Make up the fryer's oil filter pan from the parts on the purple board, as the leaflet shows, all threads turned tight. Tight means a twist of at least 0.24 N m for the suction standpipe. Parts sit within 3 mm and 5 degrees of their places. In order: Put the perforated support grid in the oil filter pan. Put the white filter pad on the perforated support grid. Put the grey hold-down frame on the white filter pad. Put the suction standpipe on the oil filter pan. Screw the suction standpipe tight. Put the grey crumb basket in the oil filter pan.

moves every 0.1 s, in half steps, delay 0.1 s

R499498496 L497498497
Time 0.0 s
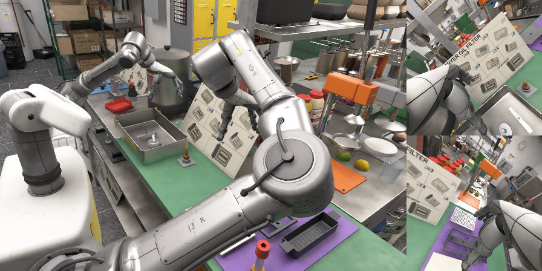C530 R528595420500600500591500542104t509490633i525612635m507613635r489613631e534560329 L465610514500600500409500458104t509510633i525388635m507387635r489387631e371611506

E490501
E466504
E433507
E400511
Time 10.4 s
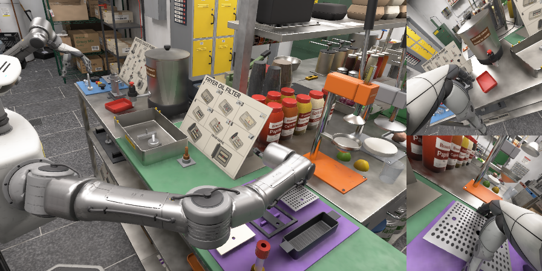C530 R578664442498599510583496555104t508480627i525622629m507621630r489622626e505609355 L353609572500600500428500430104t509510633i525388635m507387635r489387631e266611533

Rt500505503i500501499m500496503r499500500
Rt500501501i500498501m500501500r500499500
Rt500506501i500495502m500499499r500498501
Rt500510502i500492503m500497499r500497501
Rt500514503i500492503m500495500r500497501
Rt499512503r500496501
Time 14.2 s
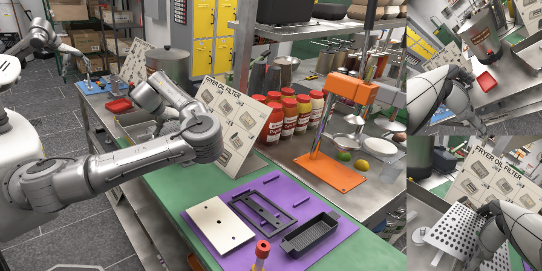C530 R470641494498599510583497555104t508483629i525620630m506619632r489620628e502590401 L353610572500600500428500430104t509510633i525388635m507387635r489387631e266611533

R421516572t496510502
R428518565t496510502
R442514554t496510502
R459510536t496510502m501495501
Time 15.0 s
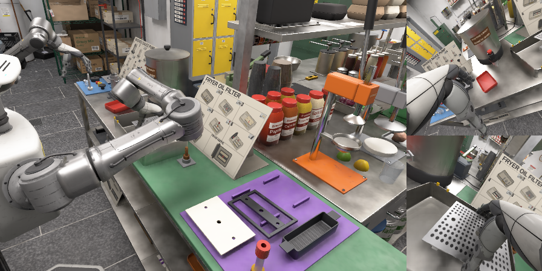C530 R450647513498599510583496555104t508483629i525620630m507619632r489620628e489592430 L353610572500600500428500430104t509510633i525388635m507387635r489387631e266611533

Rt496510502
Rt496510502
Rt496510502
Rt496510502r500494502
Rt496510502
R502496494t496510502
Rt496510502
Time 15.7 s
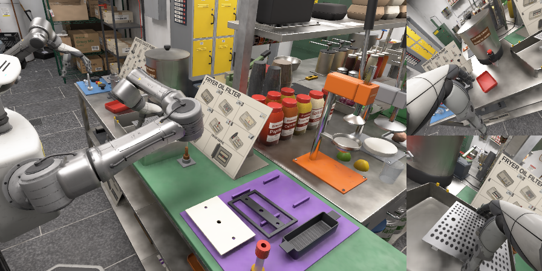C530 R450647513497599511583496555104t508483629i525620630m507619632r489620628e490592430 L353610572500600500428500430104t509510633i525388635m507387635r489387631e266611533

Rt496510501
Rt496510501
Rt496509501
R497506497t495508501m500494501r501493502
R494524498t495508501
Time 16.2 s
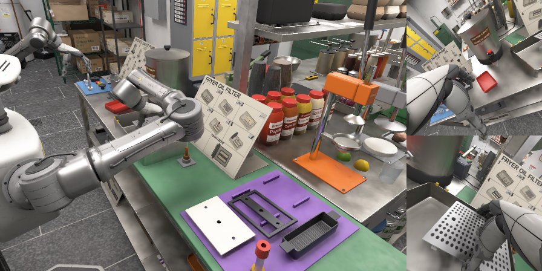C530 R450646513497599510583496555104t508484629i525621630m507619632r489620628e490592429 L353610572500600500428500430104t509510633i525388635m507387635r489387631e266611533

R494534498498500499500t495508501
R496532499t495508501
R496524499500500500500t495508501
R497522497t495508501
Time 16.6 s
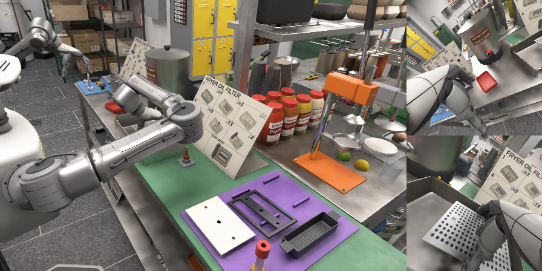C530 R449653513498600510583497555104t508484629i525621630m507619632r489620628e489595431 L353610572500600500428500430104t509510633i525388635m507387635r489387631e266611533

R499524496t495508501
R501524496t495508501
R501524496t495508501
R499522496t495508501
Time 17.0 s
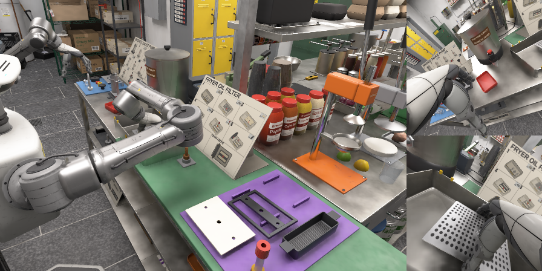C530 R449659513497599510583497555104t508484629i525621630m507619632r489620628e490598432 L353610572500600500428500430104t509510633i525388635m507387635r489387631e266611533

R499516496t495508501
R499506496t495508501
Rt495508501
Rt495508501
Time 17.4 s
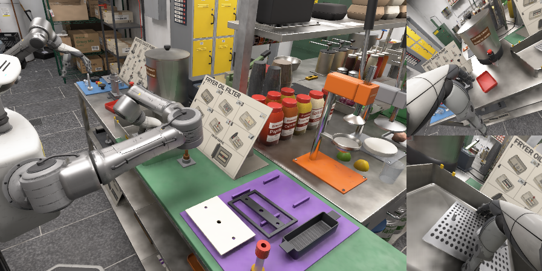C530 R449663513497599510583497555104t508484629i525621630m507619632r489620628e490601432 L353610572500600500428500430104t509510633i525388635m507387635r489387631e266611533

Rt495508501r500492502
R501498498t498504501i500497502m500497501r500496501
Rt500501500i500500501m500500501r500500501
Rt500500499i500500499m500501500r500501500
Rt500499499i500500499m500501499r500501499
Ri500501498m500501498
R499498496t500499500m500501498r500501499
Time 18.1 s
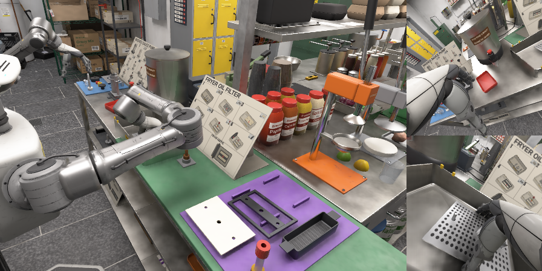C530 R449663513498599510583496555104t508483628i525622629m507620632r489621628e490601432 L353610572500600500428500430104t509510633i525388635m507387635r489387631e266611533

Rt499495499i500505497m500504497r500504497
Rt499494499i500503498
Rt500497499m500503498
Rt500499500m500503498r500503498
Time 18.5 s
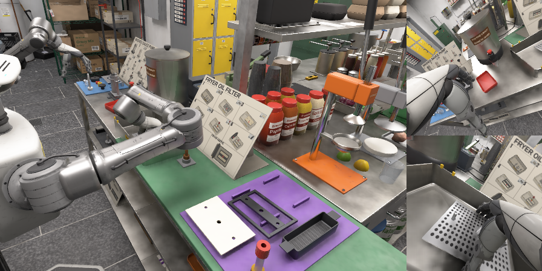C530 R449663513498599510583497555104t507478627i525626627m507624629r489625625e490601432 L353610572500600500428500430104t509510633i525388635m507387635r489387631e266611533

R501486496
R502462494t500499499r500501499
R511440483t500499499
R525428460
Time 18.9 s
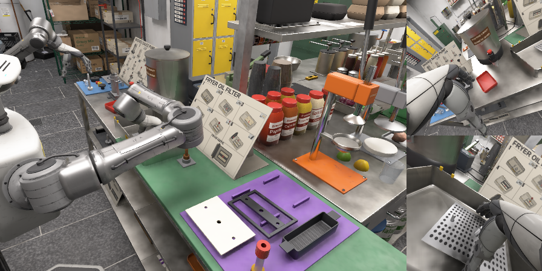C530 R449659513498599510583497555104t507477627i525626626m507627627r489627623e490599432 L353610572500600500428500430104t509510633i525388635m507387635r489387631e266611533

R543426441
R555438429
R563452425
R568466423
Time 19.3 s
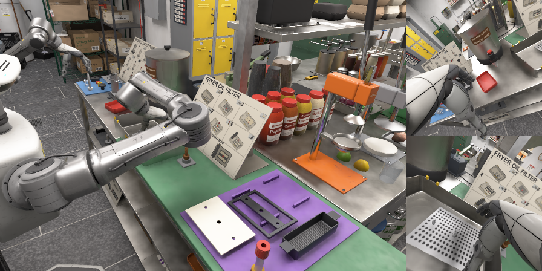C530 R457645502498599510583496555104t507477626i525626626m507627627r489627623e496590418 L353610572500600500428500430104t509510633i525388635m507387635r489387631e266611533

R572478419
R576488419
R578496420
R577500422
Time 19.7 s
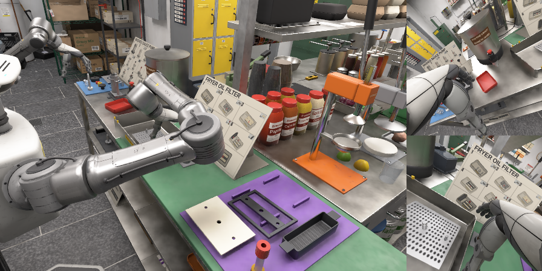C530 R472640486498599510583496555104t507477626i525626626m507627627r489627623e503588395 L353610572500600500428500430104t509510633i525388635m507387635r489387631e266611533

R579504422
R578506424
R577506421
R575506421
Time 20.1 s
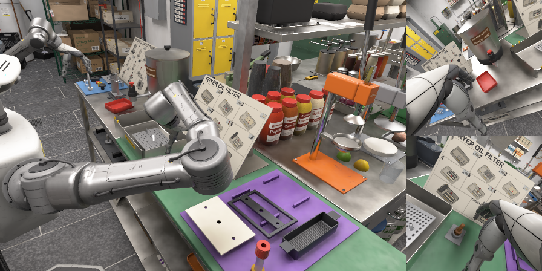C530 R489641469497599510583497555104t507477626i525626626m507627627r489627623e505590370 L353610572500600500428500430104t509510633i525388635m507387635r489387631e266611533

R573506416
R567508414
R560510409
R551512406
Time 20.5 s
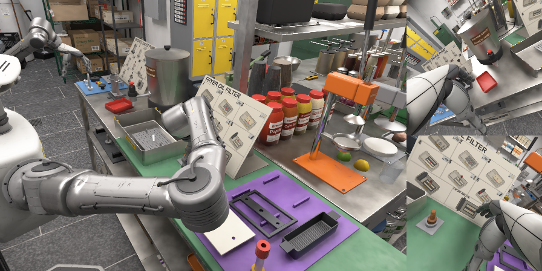C530 R504643452497599510583497555104t507477626i525626626m507627627r489627623e500591346 L353610572500600500428500430104t509510633i525388635m507387635r489387631e266611533

R542516400
R531518396
R521518395
R513520394
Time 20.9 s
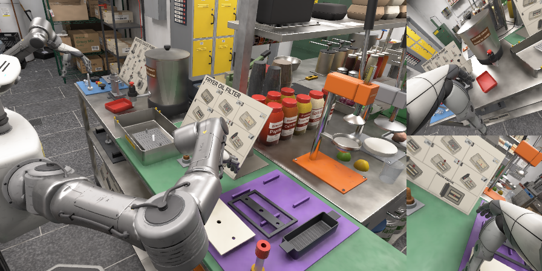C530 R514646431498599510583496555104t507477626i525626626m507627627r489627623e488589325 L353609572500600500428500430104t509510633i525388635m507387635r489387631e266611533

R506522394
R499522397
R496518411
R495514432500500500500
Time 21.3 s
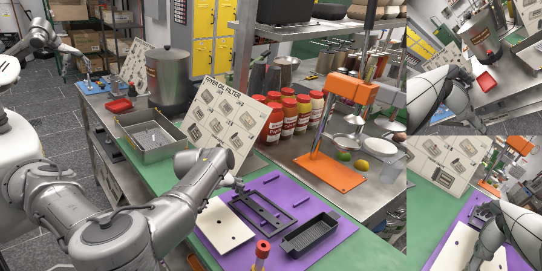C530 R515651409498599510583496555104t507477626i525626626m507627627r489627623e471582308 L353609572500600500428500430104t509510633i525388635m507387635r489387631e266611533

R497508456e466492477
R499502480
hold
hold
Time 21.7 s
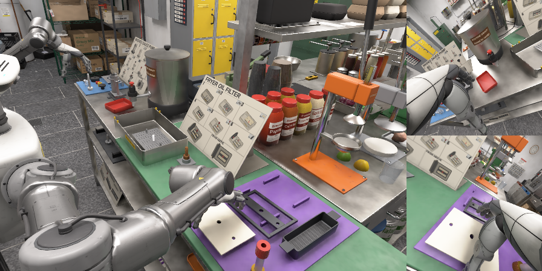C530 R515653399498599510583496555104t507477626i525626626m507627627r489627623e462580303 L353609572500600500428500430104t509510633i525388635m507387635r489387631e266611533

hold
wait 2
R498500499
R497500501
hold
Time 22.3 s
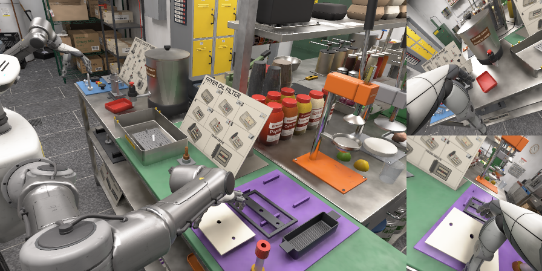C530 R515653399498599510583496555104t507477626i525626626m507627627r489627623e462580303 L353609572500600500428500430104t509510633i525388635m507387635r489387631e266611533

hold
hold
R502516501
R506532502
R508536503501500498500
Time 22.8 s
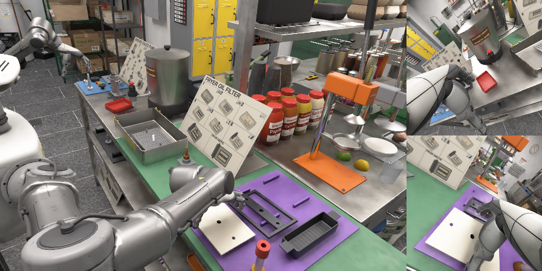C530 R515655400498599510583496555104t507477626i525626626m507627627r489627623e463580304 L353609572500600500428500430104t509510633i525388635m507387635r489387631e266611533

R504530501
R500526500
R498524499
hold
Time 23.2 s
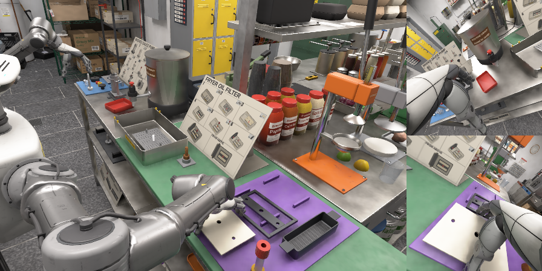C530 R516662400498599510583496555104t507477626i525626626m507627627r489627623e466581305 L353609572500600500428500430104t509510633i525388635m507387635r489387631e266611533

R498504499
hold
Rt501504501i500497502m499496502r500496503
Rt501505502i500496503m499494504r500495504
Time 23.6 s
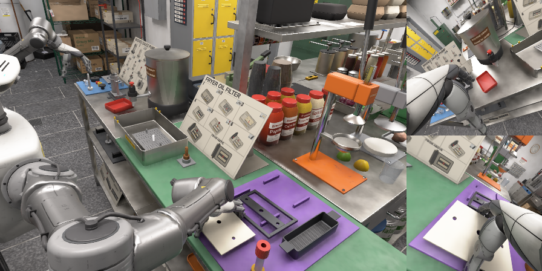C530 R516664400499599510583496555104t507477626i525626626m507627627r489627623e467582306 L353609572500600500428500430104t509510633i525388635m507387635r489387631e266611533

Rt501505502i500496503r500494504
Rt501505503i500496503m500495503r500494504
Ri500495503m500495503r499493503
Rt500501500i500494503m500495503r499496502
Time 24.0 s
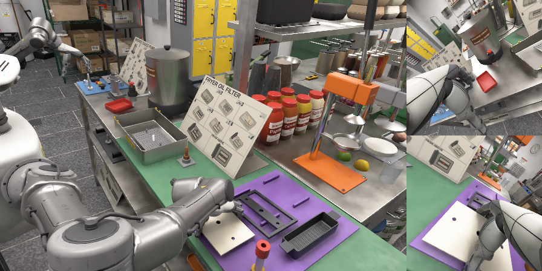C530 R516664401498599510583496555104t508480628i525622630m506620631r489620628e467582306 L353609572500600500428500430104t509510633i525388635m507387635r489387631e266611533

Rt500497499i499500500m500495503r500499500
Rt499500500i500498501m500500499r500499500
Rt499506502i500496501m500499499r500498500
Rt500513504i500492502m500498499
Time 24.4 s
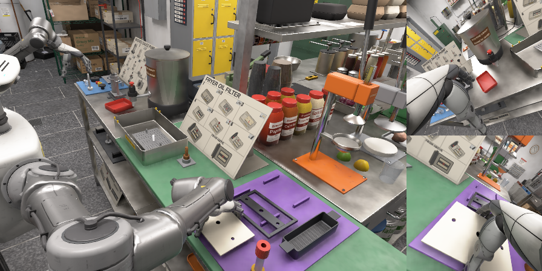C530 R516663401499599510583495555104t507478627i525620631m506617633r489619629e467581306 L353609572500600500428500430104t509510633i525388635m507387635r489387631e266611533

Rt500513504i499491502m500497500
Rt500514503i499489504m500494502
Rt500514503
Rt499513503
Rt499511503i499487505m500493502r500497501
R501494498t499510503
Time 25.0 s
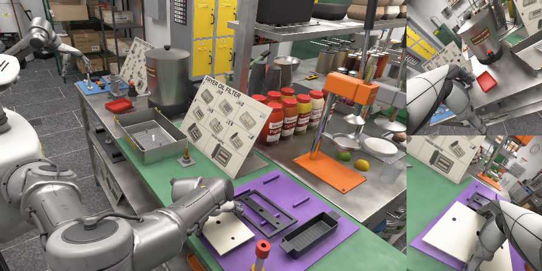C530 R516663400499599510583496555104t508483629i525620631m506617633r489619628e467581306 L353609572500600500428500430104t509510633i525388635m507387635r489387631e266611533

R500482500t499511503
R499464508t499511503m500494501
R501448522t499512503
R503438546t499512503r500497501
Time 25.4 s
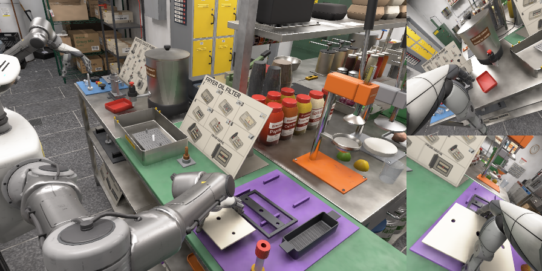C530 R516658402499599510583496555104t508482629i525619632m506617634r489619628e466581306 L353609572500600500428500430104t509510633i525388635m507387635r489387631e266611533

R504436572t499512503
R500440589t499512503
R494448598t499512503r500496501
R485458601t498511503
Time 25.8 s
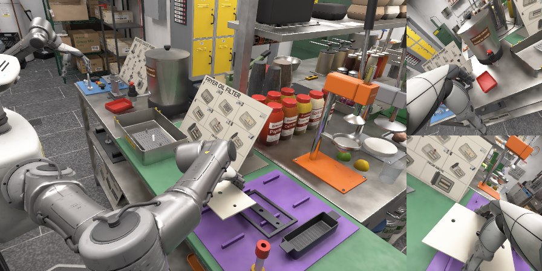C530 R517646418498599510583496555104t508482629i525620632m506617634r489619628e476584312 L353609572500600500428500430104t509510633i525388635m507387635r489387631e266611533

R474464601t498511503
R462472601t498512503i499488504e569516597
R451482599t498512503m501495501e562510601
R442488596t498512503e554506604
